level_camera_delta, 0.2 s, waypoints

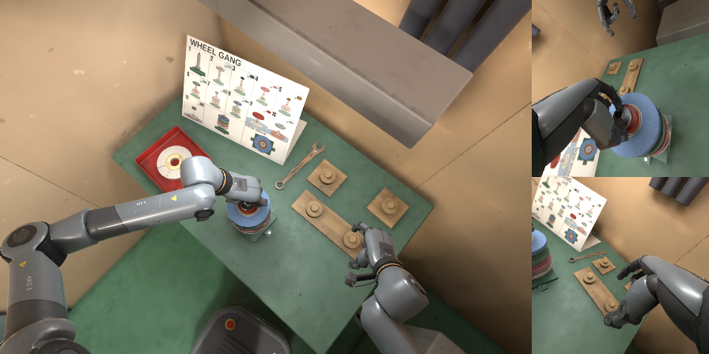R 211 848 118, -23 97 6, 28 1 96, 48, tips 17 2 124, 27 90 125, 6 44 75, -13 40 67. L -67 893 247, -2 100 1, -100 -2 -5, 4, tips 17 -31 107, 25 -60 108, 6 -44 67, -13 -41 59. Base. Camera 1076, -2 94 34, 100 2 0

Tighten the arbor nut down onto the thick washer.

R500501500500500501501t500500500i500500500m500500499r500500500 L503499500499553499496t501492498i499507498m500500498r500499499 B500500500
